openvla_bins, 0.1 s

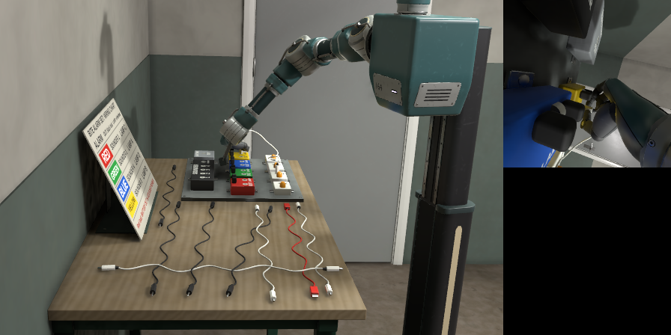R -32 -65 2104, 55 31 78, -75 -23 62, 2, tips 16 35 106, 18 58 108, 7 45 63, -10 43 56, -22 42 51. Base. Camera 591, 3 -96 -29

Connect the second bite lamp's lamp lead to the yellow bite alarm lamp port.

128 128 128 128 128 128 13 128 127 128 128 129 128 128 128 128 128 128 128 128 128 128 128 128 128
